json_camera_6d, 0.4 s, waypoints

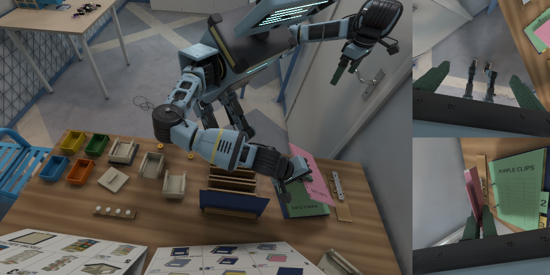R 326 135 708, 78 33 53, -61 53 58, 7. L 502 -227 798, -2 63 78, -79 47 -40, 110. Base. Camera 1583, 2 -63 -78
{"right": {"position": [0.326, 0.135, 0.708], "rotation": [0.089, 0.779, -0.621, -0.615, 0.533, 0.581], "gripper": 0.007}, "left": {"position": [0.502, -0.227, 0.798], "rotation": [0.615, 0.619, -0.488, -0.788, 0.469, -0.398], "gripper": 0.110}, "base": [0.000, 0.000, 0.000]}

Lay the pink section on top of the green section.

{"right": {"position": [0.334, 0.154, 0.733], "rotation": [0.089, 0.772, -0.630, -0.611, 0.542, 0.578], "gripper": 0.000}, "left": {"position": [0.502, -0.227, 0.798], "rotation": [0.615, 0.619, -0.488, -0.788, 0.469, -0.398], "gripper": 0.110}, "base": [0.000, 0.000, 0.000]}
